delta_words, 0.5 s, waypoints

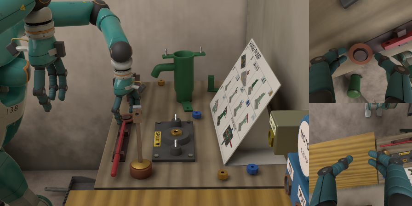R -246 422 907, 1 100 1, 18 -1 98, 36, tips 0 -27 145, 12 26 146, -12 26 146. L -128 725 1404, 1 100 1, -53 1 -85, 68, tips 0 43 145, 12 -42 147, -12 -42 147. Base. Camera 757, -2 44 90, 100 4 0

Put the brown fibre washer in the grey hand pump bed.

R right 0 open 1t500500500i500501500m500501500 L down 3 tipaway 0 close 17t500488500i500512500m500512500
